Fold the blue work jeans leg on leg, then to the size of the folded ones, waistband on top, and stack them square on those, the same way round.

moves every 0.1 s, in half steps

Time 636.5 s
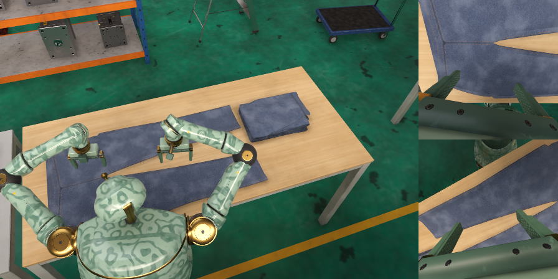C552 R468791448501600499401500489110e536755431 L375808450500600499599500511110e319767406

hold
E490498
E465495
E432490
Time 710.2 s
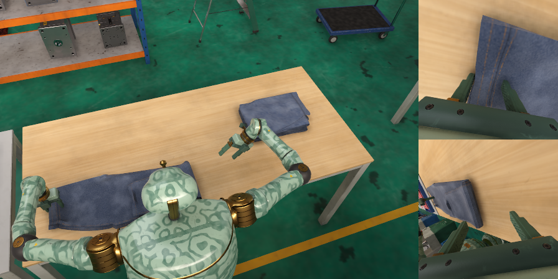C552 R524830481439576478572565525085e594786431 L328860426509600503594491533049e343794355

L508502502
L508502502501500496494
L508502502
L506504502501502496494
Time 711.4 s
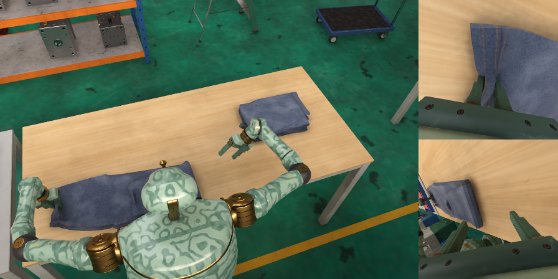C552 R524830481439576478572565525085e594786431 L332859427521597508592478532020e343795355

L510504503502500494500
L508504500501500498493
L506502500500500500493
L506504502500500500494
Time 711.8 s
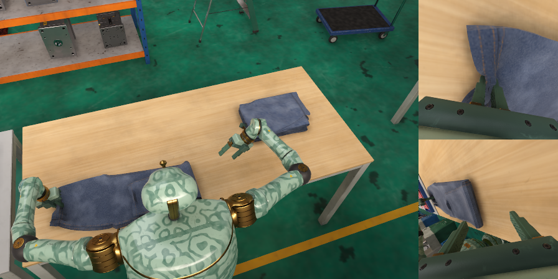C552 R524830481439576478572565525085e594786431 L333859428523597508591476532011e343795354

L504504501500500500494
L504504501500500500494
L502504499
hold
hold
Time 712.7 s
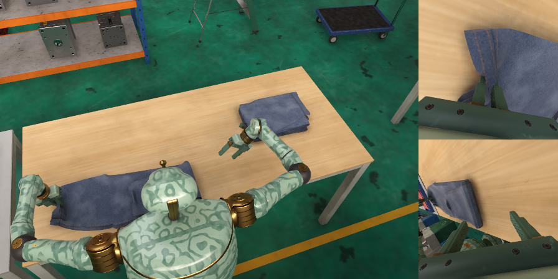C552 R524830481439576478572565525085e594786431 L335854428523597509591476532011e342793354

L515450504
L515444504
L519436506
L523436509
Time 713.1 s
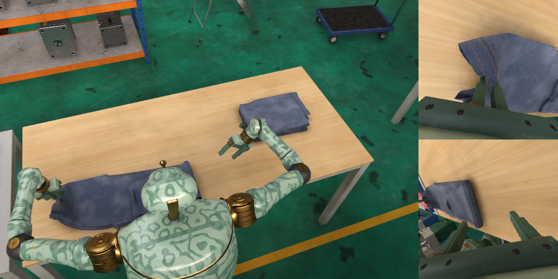C552 R524830481439576478572565525085e594786431 L338843429523597509591476532011e341789353

L515460504
L506486502
hold
hold
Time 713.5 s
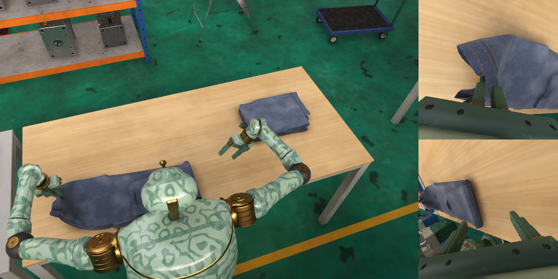C552 R524830481439576478572565525085e594786431 L340838430523597508591476532011e341787354

R501500498
hold
hold
hold
hold
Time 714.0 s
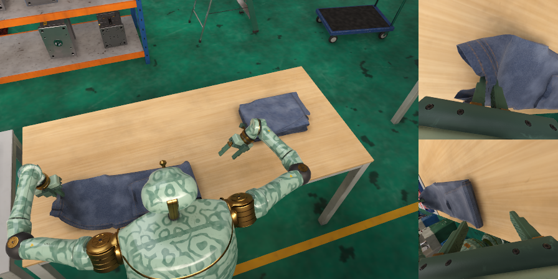C552 R524830481439576478572565525085e594786431 L340838430523597508591476532011e341787354

L510482503
L519464506499500502500
L529448508498500506500
L538440513498500506500
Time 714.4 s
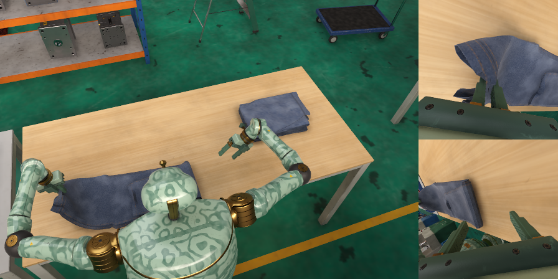C552 R524830481439576478572565525085e594786431 L345830432520598508592479533011e341785355

L545436517498500506500
L549438518496500505500
L553444517496500507500
L557450518498500508500
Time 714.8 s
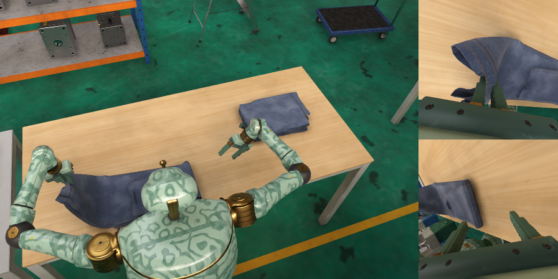C552 R524830481439576478572565525085e594786431 L356817436515599505593484533011e341781361

L558456521498500508500
L560460522497500510500
L564464523497500510500
L568468524495500509500
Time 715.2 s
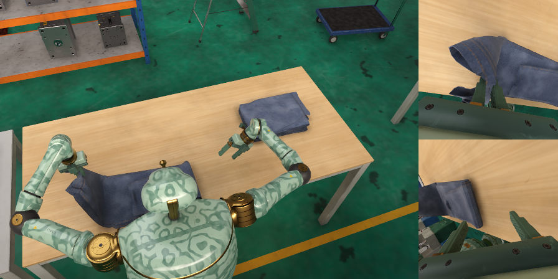C552 R524830481439576478572565525085e594786431 L370809440507600503594492534011e344775371

L568472524495502509500
L564476523497502510500
L555482518498500506500
L542488514499500504500
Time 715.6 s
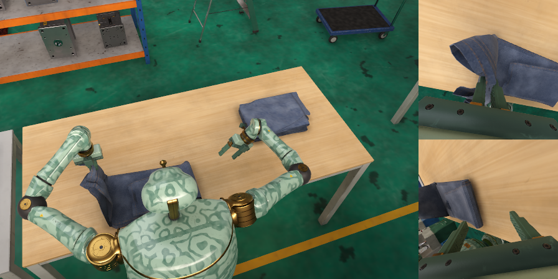C552 R524830481439576478572565525085e594786431 L383805445501600500594499533011e349769382

L523494509
hold
L501498498
hold
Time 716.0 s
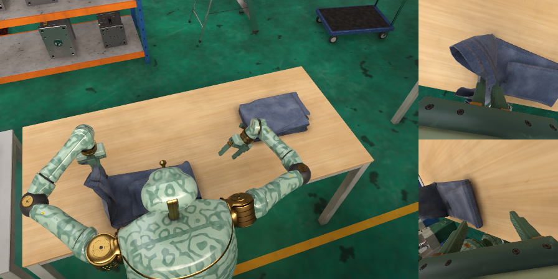C552 R524830481439576478572565525085e594786431 L385804446500600500594500533011e350768384

hold
B500497500
B500489500
B500476499
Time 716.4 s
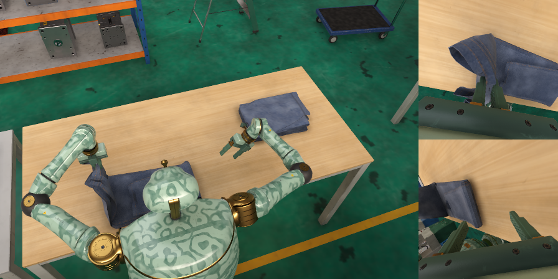C552 R526830482439576479572564525085e596786431 L387805447501600500594499533011e352768385

L506496502499500502500 B500465499
B500458499
B500454499
B500456499
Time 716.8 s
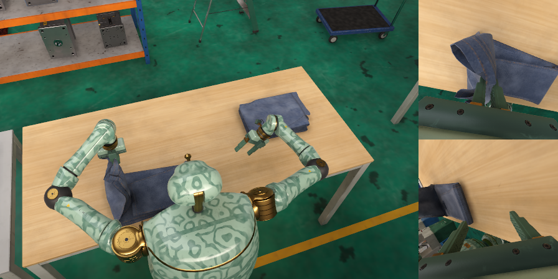C552 R545830489439576479572565525085e613786437 L406804454500600500595500533011e369768391

L501498498 B500462499
B500471499
B500483500
hold
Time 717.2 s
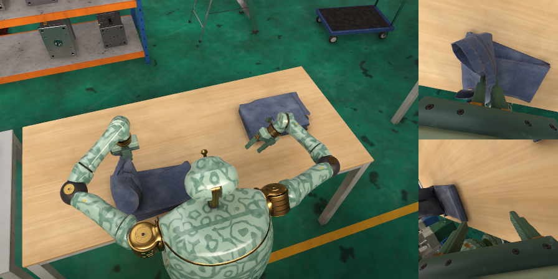C552 R556830492439576479572565525085e625786441 L417804457500600500595501532011e381768395

hold
hold
hold
hold
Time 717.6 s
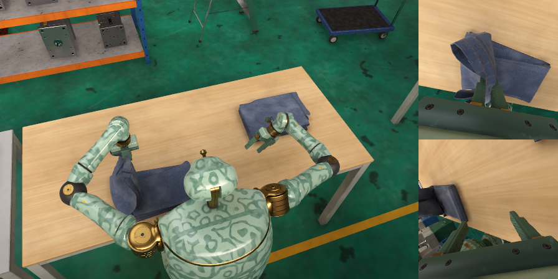C552 R555830492439576479572565525085e626786441 L416804457500600500595500533011e381768395

hold
hold
hold
hold
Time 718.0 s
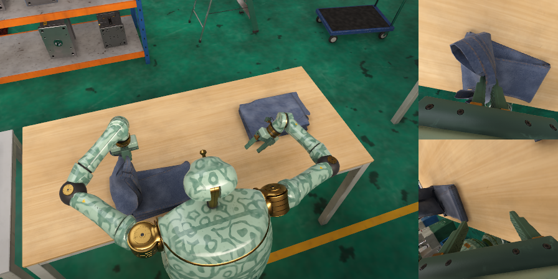C552 R555830492439576479572565525085e626786441 L416804457500600500595500532011e381768395

hold
hold
hold
hold
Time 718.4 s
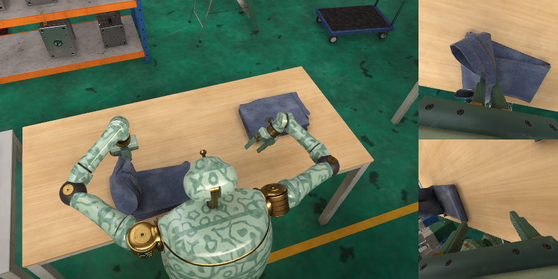C552 R555830492439576479572565525085e625786441 L416804457500600500595500532011e381768395

hold
hold
hold
hold
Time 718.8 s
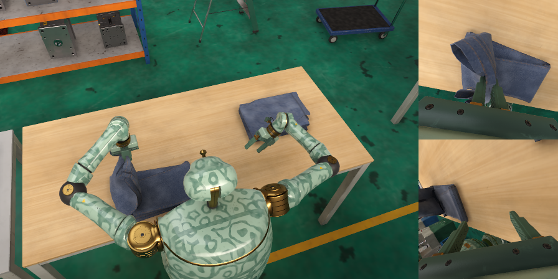C552 R555830492439576479572565525085e625786441 L416804457500600500595500532011e381768395

hold
hold
hold
hold
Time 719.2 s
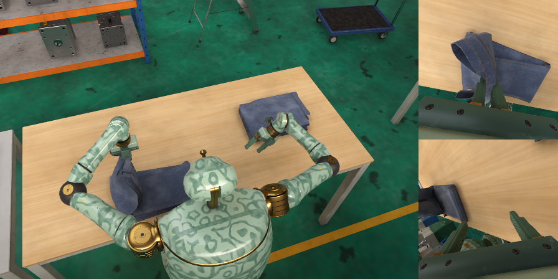C552 R555830492439576479572565525085e625786441 L416804457500600500595500532011e381768395

hold
hold
hold
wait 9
L515504504499500504500
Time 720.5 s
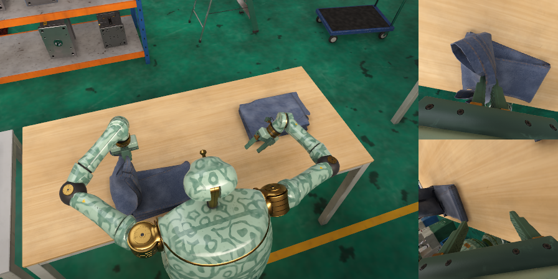C552 R555830492439576479572565525085e625786441 L416805457500600500595500533011e381768395

L535512510498500508500
L550520516497500512500
L559526519496500513500
L563530520496500515500
